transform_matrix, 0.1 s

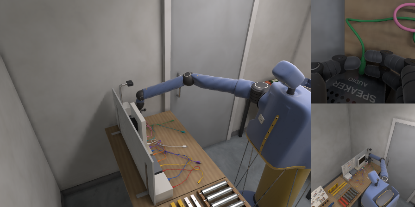R 944 -752 34, 18 -28 -94, -27 91 -32, 6, tips 0 -16 159, 15 11 160, -15 13 160. Base. Camera 1003 972 1389, -12 -82 -56, -99 17 -3
matrix: -0.945 -0.274 0.180 0.944 -0.316 0.906 -0.280 -0.752 -0.086 -0.321 -0.943 0.034; gripper: 0.006; thumb: 0.000 -0.016 0.159; index: 0.015 0.011 0.160; middle: -0.015 0.013 0.160
base: 0.000 0.000 0.000

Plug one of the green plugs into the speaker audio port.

gripper: 0.000; thumb: 0.000 0.001 0.148; index: 0.015 -0.002 0.152; middle: -0.015 -0.002 0.151
